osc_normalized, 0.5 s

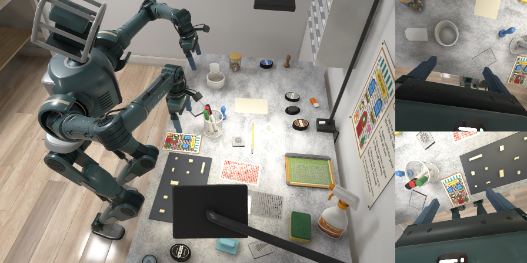R 438 -74 188, 14 0 -99, -11 -99 -1, 110. L 414 312 183, 27 0 -96, 0 -100 0, 110. Base. Camera 663 -948 1086, -13 67 -73, 98 18 -2

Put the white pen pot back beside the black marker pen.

[-0.325, -0.604, 0.052, -0.010, 0.058, 0.117, -1.00, 0.000, 0.000, 0.000, 0.000, 0.000, 0.000, -1.00, 0.000, 0.000, 0.000]
